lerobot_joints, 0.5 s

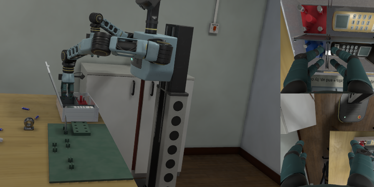R joints 112 109 -83 131 -77 116 114, 272 -420 272, 0 0 -100, 0 100 0, 112, tips 19 -66 131, 19 66 131, -19 66 131, -19 -66 131. L joints 95 -12 -115 64 -73 69 165, 454 -113 68, 0 -1 -100, -6 100 -1, 16, tips 18 16 131, 19 -16 131, -19 -16 131, -19 15 131. Torso joints 638. Base. Camera 623 1634 525, -31 -92 -23, -95 29 10
{"right_j1.pos": 112.0, "right_j2.pos": 108.8, "right_j3.pos": -83.1, "right_j4.pos": 130.6, "right_j5.pos": -76.6, "right_j6.pos": 115.5, "right_j7.pos": 114.4, "right_grip.pos": 100, "right_thumb_x.pos": 18.6, "right_thumb_y.pos": -65.9, "right_thumb_z.pos": 131.1, "right_index_x.pos": 18.6, "right_index_y.pos": 65.7, "right_index_z.pos": 131.2, "right_middle_x.pos": -18.6, "right_middle_y.pos": 65.7, "right_middle_z.pos": 131.2, "right_ring_x.pos": -18.6, "right_ring_y.pos": -65.7, "right_ring_z.pos": 131.2, "left_j1.pos": 95.3, "left_j2.pos": -11.7, "left_j3.pos": -114.9, "left_j4.pos": 63.7, "left_j5.pos": -73.0, "left_j6.pos": 68.6, "left_j7.pos": 164.8, "left_grip.pos": 14, "left_thumb_x.pos": 18.4, "left_thumb_y.pos": 16.0, "left_thumb_z.pos": 131.1, "left_index_x.pos": 18.6, "left_index_y.pos": -15.7, "left_index_z.pos": 130.9, "left_middle_x.pos": -18.6, "left_middle_y.pos": -16.1, "left_middle_z.pos": 131.1, "left_ring_x.pos": -18.6, "left_ring_y.pos": 15.5, "left_ring_z.pos": 130.9, "t1.pos": 638.2, "forward.pos": 0.0, "left.pos": 0.0, "turn_left.pos": 0.0}

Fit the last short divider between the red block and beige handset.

{"right_j1.pos": 112.0, "right_j2.pos": 108.8, "right_j3.pos": -83.1, "right_j4.pos": 130.6, "right_j5.pos": -76.6, "right_j6.pos": 115.5, "right_j7.pos": 114.4, "right_grip.pos": 100, "right_thumb_x.pos": 18.6, "right_thumb_y.pos": -65.8, "right_thumb_z.pos": 131.2, "right_index_x.pos": 18.6, "right_index_y.pos": 65.7, "right_index_z.pos": 131.2, "right_middle_x.pos": -18.6, "right_middle_y.pos": 65.7, "right_middle_z.pos": 131.2, "right_ring_x.pos": -18.6, "right_ring_y.pos": -65.7, "right_ring_z.pos": 131.2, "left_j1.pos": 101.1, "left_j2.pos": -4.1, "left_j3.pos": -112.0, "left_j4.pos": 73.8, "left_j5.pos": -72.2, "left_j6.pos": 70.9, "left_j7.pos": 160.3, "left_grip.pos": 15, "left_thumb_x.pos": 18.4, "left_thumb_y.pos": 16.0, "left_thumb_z.pos": 131.1, "left_index_x.pos": 18.6, "left_index_y.pos": -16.5, "left_index_z.pos": 131.0, "left_middle_x.pos": -18.6, "left_middle_y.pos": -16.6, "left_middle_z.pos": 131.0, "left_ring_x.pos": -18.6, "left_ring_y.pos": 15.7, "left_ring_z.pos": 130.9, "t1.pos": 638.2, "forward.pos": 0.0, "left.pos": 0.1, "turn_left.pos": 0.0}
